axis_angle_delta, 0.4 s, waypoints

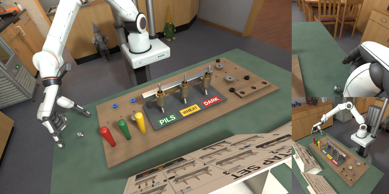R 585 -485 59, 32 28 -91, 72 -70 3, 95, tips 21 -12 176, 21 146 177, 9 62 105, -14 57 94, -30 56 85. Base. Camera 1019 -262 518, -69 16 -70, 36 92 -14

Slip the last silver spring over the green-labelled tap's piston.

position: -0.1 0.0 -0.1; gripper: 9.4; thumb: 0.0 0.5 0.1; index: 0.0 -0.1 0.0; middle: 0.0 0.0 0.0; ring: 0.0 0.0 0.0; little: 0.0 0.0 0.0
base: 0.0 0.0 0.0
